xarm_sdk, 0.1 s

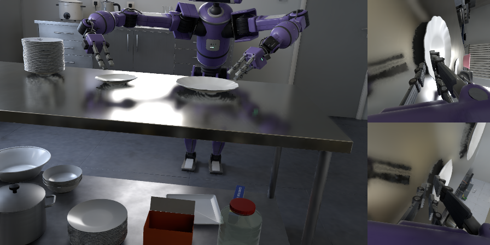R 754 -510 684, 53 56 -64, 44 47 77, 13. L 763 127 688, 54 -64 -55, 35 -42 84, 19. Camera 2426 11 989, -95 -7 -32, -9 99 6
right.set_servo_cartesian([753.8, -509.9, 683.6, 130.0, 0.0, 136.7])
right.set_gripper_position(89)
left.set_servo_cartesian([762.9, 127.1, 688.3, 123.1, -0.1, 40.0])
left.set_gripper_position(127)

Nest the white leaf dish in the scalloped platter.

right.set_servo_cartesian([756.4, -507.9, 683.6, 130.1, 0.0, 136.7])
left.set_servo_cartesian([763.8, 126.6, 688.3, 123.0, 0.0, 40.1])
